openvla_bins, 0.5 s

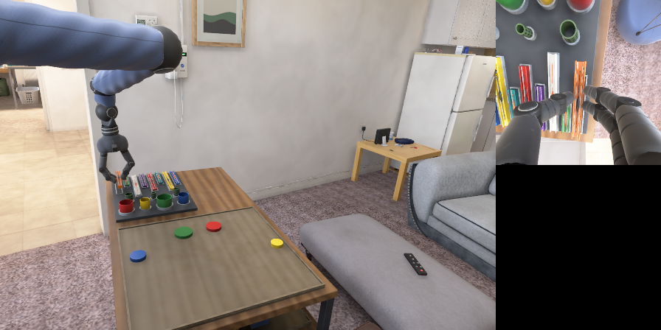R -519 45 1308, 1 93 38, -92 16 -37, 14, tips 0 -19 176, 15 17 178, -15 17 178. Base. Camera 616, 5 -93 -35

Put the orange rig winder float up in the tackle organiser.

114 138 154 129 128 128 0 128 128 128 128 128 128 128 128 128 128 128 128
